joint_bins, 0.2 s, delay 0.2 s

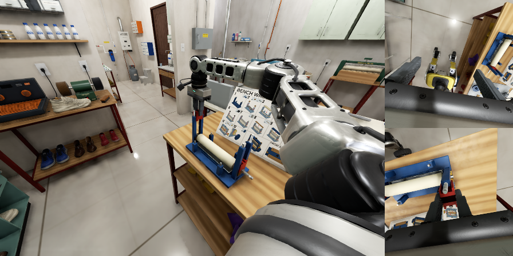R joints 107 56 -105 66 99 -92 -78, 514 -434 206, 0 0 -100, 100 -6 0, 27. L joints 149 -5 -124 40 -25 115 -138, 403 16 531, 0 0 -100, 0 -100 0, 110. Torso joints 458. Base. Head -40 34. Camera 108 -57 490, 63 -53 -56, -64 -77 0

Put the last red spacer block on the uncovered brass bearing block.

129 127 120 131 127 133 131 58 128 128 128 128 128 128 128 255 128 128 128 128 128 128
